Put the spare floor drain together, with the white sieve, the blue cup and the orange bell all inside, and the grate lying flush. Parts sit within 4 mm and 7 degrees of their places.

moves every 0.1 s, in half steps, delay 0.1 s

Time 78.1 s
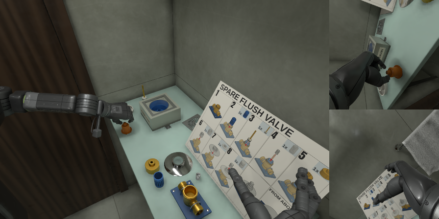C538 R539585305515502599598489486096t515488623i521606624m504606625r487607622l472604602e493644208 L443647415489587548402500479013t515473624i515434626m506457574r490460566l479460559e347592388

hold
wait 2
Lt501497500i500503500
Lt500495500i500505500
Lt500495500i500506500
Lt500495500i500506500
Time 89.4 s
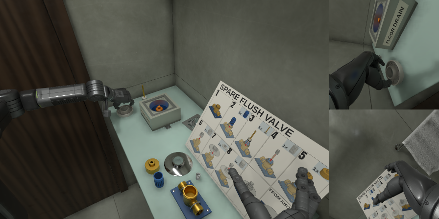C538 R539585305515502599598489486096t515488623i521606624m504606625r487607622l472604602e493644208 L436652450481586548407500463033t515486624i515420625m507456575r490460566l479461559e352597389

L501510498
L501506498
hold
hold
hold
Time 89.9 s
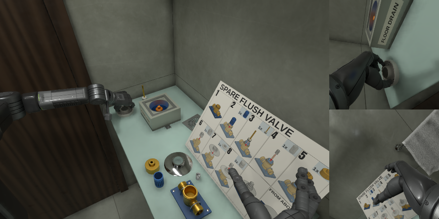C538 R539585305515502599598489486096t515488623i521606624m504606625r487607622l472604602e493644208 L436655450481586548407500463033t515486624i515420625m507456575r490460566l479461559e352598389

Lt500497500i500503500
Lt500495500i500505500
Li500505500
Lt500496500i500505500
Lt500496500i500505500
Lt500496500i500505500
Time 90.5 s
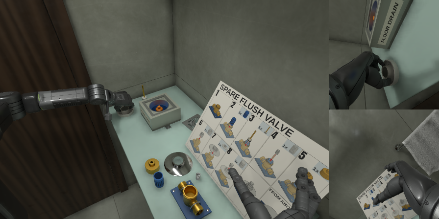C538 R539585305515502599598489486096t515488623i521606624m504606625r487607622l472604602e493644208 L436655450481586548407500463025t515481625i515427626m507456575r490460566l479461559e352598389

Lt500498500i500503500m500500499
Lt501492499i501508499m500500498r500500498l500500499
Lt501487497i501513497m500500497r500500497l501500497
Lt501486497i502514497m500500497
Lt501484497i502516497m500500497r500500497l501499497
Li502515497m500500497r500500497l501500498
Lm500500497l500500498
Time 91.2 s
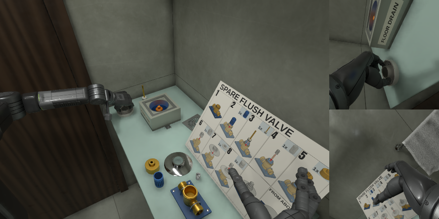C538 R539585305515502599598489486096t515488623i521606624m504606625r487607622l472604602e493644208 L436655450481586548407500463023t515480624i515428626m507456570r490460562l479460556e352598389

Lm500500497r500500497l500500498
hold
Lm500500497r500499497l500499498
L501484498
L501462498m500500497l500499498
L504430498501504498500r499499498
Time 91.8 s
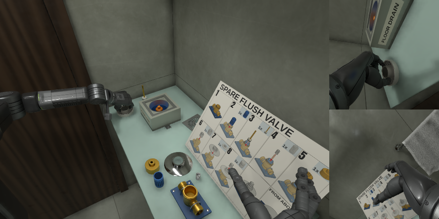C538 R539585305515502599598489486096t515488623i521606624m504606625r487607622l472604602e493644208 L436652450481586548407500463023t515480624i515428626m507456565r491459558l479459552e352597389

L510402495500508500500
L525388490500512500500m500499499l500499499
L550392482500516500500m500499499r500498499
L579414475500518500500
L603442469500520500500
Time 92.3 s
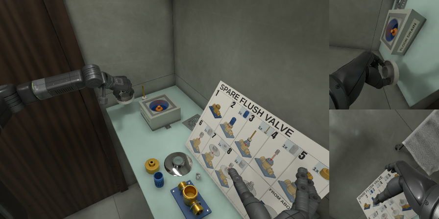C538 R539585305515502599598489486096t515488623i521606624m504606625r487607622l472604602e493644208 L444630448486586550404500473023t515480624i515428626m507455563r490457556l478458551e355594391

L615468467500520500500
L619490465500520500500
L616506465500518500500
L609520465500518500500
L591526470501514498500
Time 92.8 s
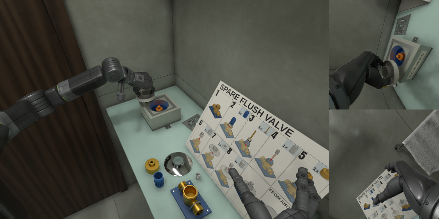C538 R539585305515502599598489486096t515488623i521606624m504606625r487607622l472604602e493644208 L472628440494586551401500488023t515480624i515428626m507455563r490457556l478458551e379604394

L566530478501510498500
L537528487501506498500
L516526493
L503518497
hold
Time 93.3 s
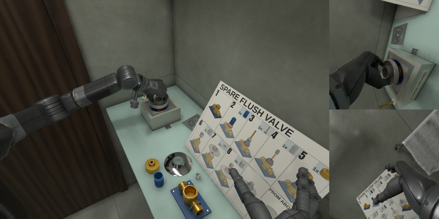C538 R539585305515502599598489486096t515488623i521606624m504606625r487607622l472604602e493644208 L482635437497586551400500493023t515480624i515428626m507455563r490457556l478458551e386608393

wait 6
L498496499
hold
hold
L498498499
L498500499
L500502497
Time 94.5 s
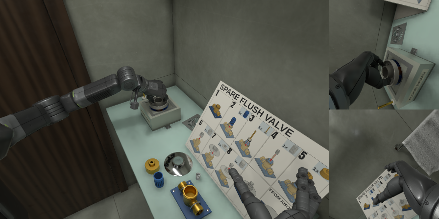C538 R539585305515502599598489486096t515488623i521606624m504606625r487607622l472604602e493644208 L481635437497586551400500493023t515480624i515428626m507455563r490457556l478458551e385608393

L500504497
L500506497
L498506499
L498506499
L500508497
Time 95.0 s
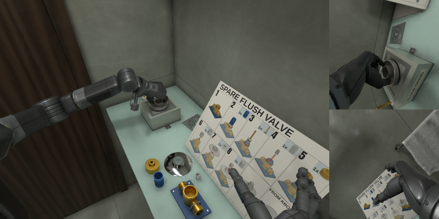C538 R539585305515502599598489486096t515488623i521606624m504606625r487607622l472604602e493644208 L481637437497586551400500493023t515480624i515428626m507455563r490457556l478458551e385609392

L500510497
L500510497
L498510499
L498510499
L498510499
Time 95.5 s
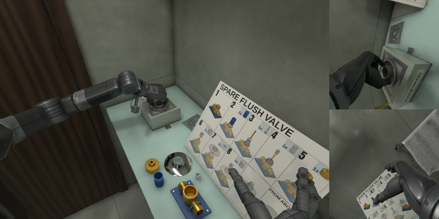C538 R539585305515502599598489486096t515488623i521606624m504606625r487607622l472604602e493644208 L481640437497586551400500493023t515480624i515428626m507455563r490457556l478458551e385610392

L500508497
L500508497
L500508497
L498510499
L498510499
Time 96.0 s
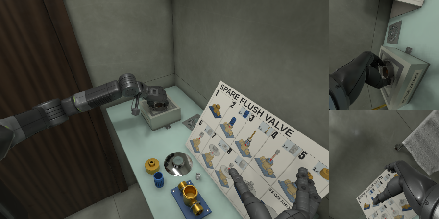C538 R539585305515502599598489486096t515488623i521606624m504606625r487607622l472604602e493644208 L481643437497586551400500493023t515480624i515428626m507455563r490457556l478458551e385611391

L498508499
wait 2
L501498498
hold
Lt501488498i501511498
Lt500496499i500504499
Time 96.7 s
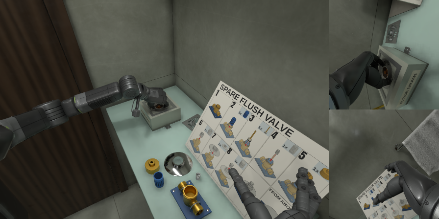C538 R539585305515502599598489486096t515488623i521606624m504606625r487607622l472604602e493644208 L481644437497586551400500493023t515480624i515428626m507455563r490457556l478458551e385611391

L498496499t500501500i500499500
Lt500501500i500499500
Lt500502500i500498500
Lt500502500i500498500
Lt500504500i500497500
Lt500502500i500497500m500501502r500501502l500501501
L500486497m500501506r500502504l500502504
L500468497m500502507r500501503l501503504
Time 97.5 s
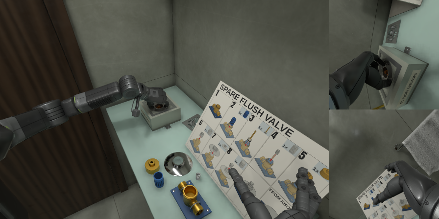C538 R539585305515502599598489486096t515488623i521606624m504606625r487607622l472604602e493644208 L481644437497586551400500493030t514485624i515423626m507456565r490458558l478459552e385611391

L514448493501504498500m500501507r500501506l501501505
L540440484500508500500m500500505
L570446473500512500500m500499504l500500503
L591462465502514501500r500500502
L600480460502516501500r500500502l500500502
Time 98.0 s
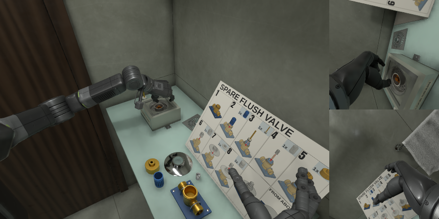C538 R539585305515502599598489486096t515488623i521606624m504606625r487607622l472604602e493644208 L492632433500586552400500500030t514485624i515422626m507456574r490459564l478461558e395608392

L603490459503516500500r500500502
L605500461501516498500
L602512461503516500500r500501501e587490475
L594526464502516501500
L577540468503514500500
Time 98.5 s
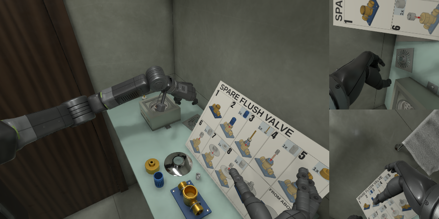C538 R540585305515502599598489486096t515488623i521606624m504606625r487607622l472604602e493644208 L517634424506585552401499513030t514485624i515422626m507456574r490460566l478461559e417606387

L551548478501510498500
L527546487500506497500
L510538495498504499500
L503528497
L498518499
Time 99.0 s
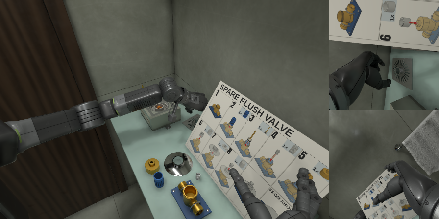C538 R540585305515502599598489486096t515488623i521606624m504606625r487607622l472604602e493644208 L525644421510585552402500519030t514485624i515422626m507456574r490460566l478461559e423609382

hold
hold
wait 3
L498514499
L498532499
L498544499
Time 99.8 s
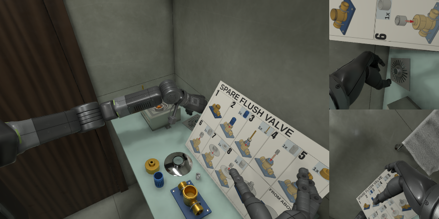C538 R540585305515502599598489486096t515488623i521606624m504606625r487607622l472604602e493644208 L525647421510585552402500519030t514485624i515422626m507456574r490460566l478461559e423611381

L498540499
L500530497
L498522499
L498510499
L497508500
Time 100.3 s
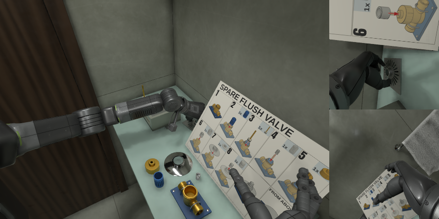C538 R540585305515502599598489486096t515488623i521606624m504606625r487607622l472604602e493644208 L525656421510585552402500519030t514485624i515422626m507456574r490460566l478461559e423613380

hold
hold
hold
Lt500497500i500503500
Lt500495500i500506500
hold
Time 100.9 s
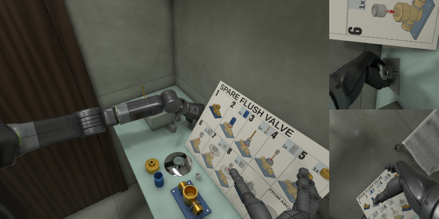C538 R540585305515502599598489486096t515488623i521606624m504606625r487607622l472604602e493644208 L525656421510585552402500519027t514483624i515425626m507456574r490460566l478461559e423613380

Lt500496500i500506500
Lt500496500i500506500
Li500506500
Lt500496500i500506500
Lt500496500i500506500
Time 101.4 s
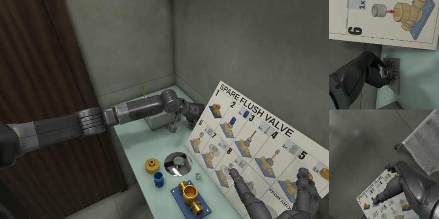C538 R540585305515502599598489486096t515488623i521606624m504606625r487607622l472604602e493644208 L525656421510585552402500519017t515477624i515434626m507456574r490460566l478461559e423613380

Lt501496500i501506500
Lt500495500i500502500
Lt501495499i501506498
Lt501490497i502511496m500500497r500500498l501500498
L498498499t501486496i502516495r500500497
Lm500500497l501500497
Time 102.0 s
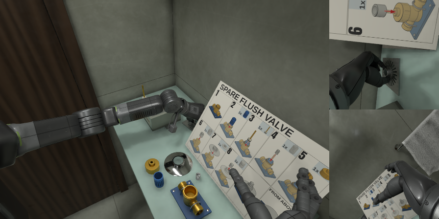C538 R540585305515502599598489486096t515488623i521606624m504606625r487607622l472604602e493644208 L525656421510585552402500519013t515475624i516437625m507456573r490460565l479461558e423613380

Lt501485497m500500497r500500497
Lm500500497r500500497l500500498
Lt501485496m500500497r500500497l500500498
hold
L498486499m500500497r500500497l500499498
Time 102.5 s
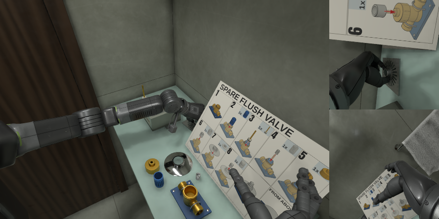C538 R540585305515502599598489486096t515488623i521606624m504606625r487607622l472604602e493644208 L525656421510585552402500519013t515474624i515438626m507456568r490460561l479460555e423614380

L498464499
L498432499
L498406499m500500497r500499498l500499498
L497390500501502498500
L492384501500504500500
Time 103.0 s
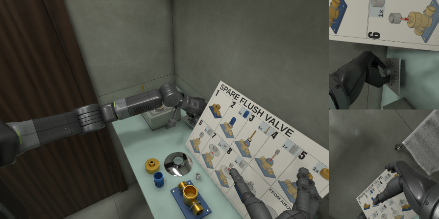C538 R540585305515502599598489486096t515488623i521606624m504606625r487607622l472604602e493644208 L525644421510585552402500519013t515474624i515437626m507456564r490460557l478459552e423608383

L470398511500506500500m499499499r499498499l500499499
L436428522500508500500
L404462536500508500500e412492541
L390486540499510502500
L387500543499510502500
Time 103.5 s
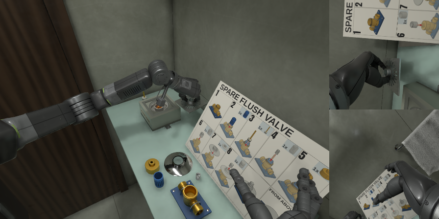C538 R540585305515502599598489486096t515488623i521606624m504606625r487607622l472604602e493644208 L512626426513585552403500524013t515474624i515437626m506455563r490458556l478458551e409604391

L387512540499510502500
L394518538500508500500
L405522534500506500500
L421524527500506500500
L443524520
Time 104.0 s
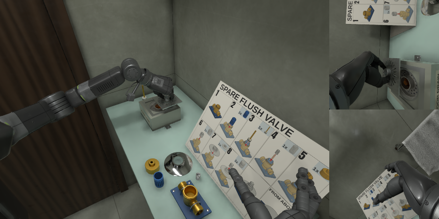C538 R539585305515502599598489486096t515488623i521606624m504606625r487607622l472604602e493644208 L488630435516585550405500531013t515474624i515437626m506455563r490458556l478458551e386605394

L464522511
L483520504
L494514498499502502500
L500506497
hold
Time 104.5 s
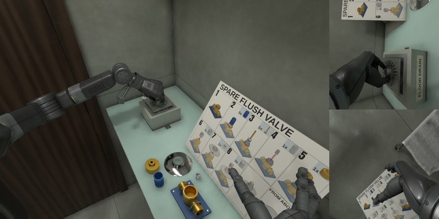C538 R539585305515502599598489486096t515488623i521606624m504606625r487607622l472604602e493644208 L481635437517585549406500533013t515474624i515437626m506455563r490458556l478458551e382606393

hold
hold
hold
hold
hold
hold
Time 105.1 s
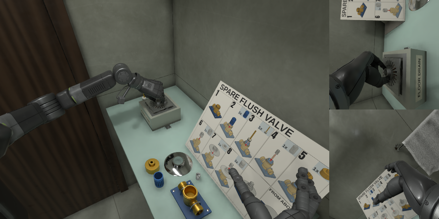C538 R539585305515502599598489486096t515488623i521606624m504606625r487607622l472604602e493644208 L481635437517585549406500533013t515474624i515437626m506455563r490458556l478458551e382606393

hold
L498498499501500498500
L500502500500500497500
L500504500
L500504500
L500504500498502499500
L501506498
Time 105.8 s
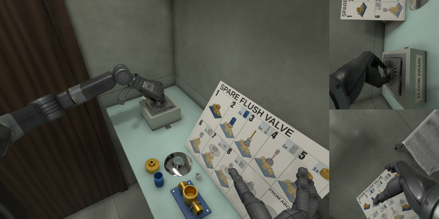C538 R539585305515502599598489486096t515488623i521606624m504606625r487607622l472604602e493644208 L481636438518585549406501533013t515474624i515437626m506455563r490458556l478458551e382607393

L500508497
L500510497
L500510497
L500496497
hold
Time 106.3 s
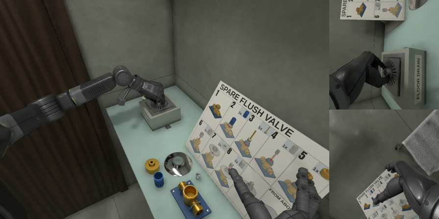C538 R539585305515502599598489486096t515488623i521606624m504606625r487607622l472604602e493644208 L482637438519585549406502534013t514474624i515437626m506455563r490458556l478458551e382607393

L500496500
hold
hold
hold
L500490497
L500484497
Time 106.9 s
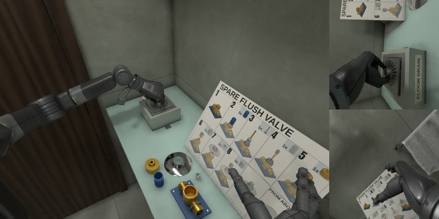C538 R539585305515502599598489486096t515488623i521606624m504606625r487607622l472604602e493644208 L482637438519585548406502534013t514474624i515437626m506455563r490458556l478458551e382607393

L500484497
L498490499
L498494499
hold
hold
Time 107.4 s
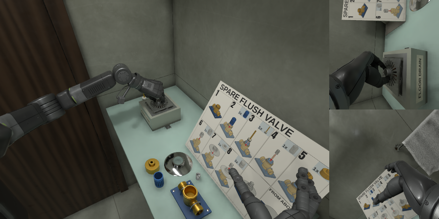C538 R539585305515502599598489486096t515488623i521606624m504606625r487607622l472604602e493644208 L482635438519585548406502534013t515474624i515437626m506455563r490458556l478458551e382606393

hold
hold
hold
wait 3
L498498496500498500500
L500500494
